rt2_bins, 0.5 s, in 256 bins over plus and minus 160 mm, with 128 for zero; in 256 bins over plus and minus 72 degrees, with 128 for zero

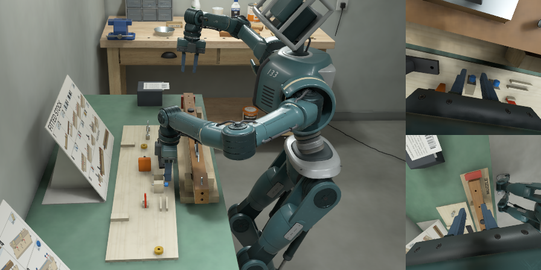R 373 -312 1082, 8 9 -99, -100 1 -8, 35. L 467 186 901, 4 0 -100, 0 100 0, 32. Base. Camera 489 1491 1733, -9 -88 -47, -100 8 3

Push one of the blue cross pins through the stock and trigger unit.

0 128 128 128 128 128 128 174 128 128 127 128 128 128 254 128 128 128
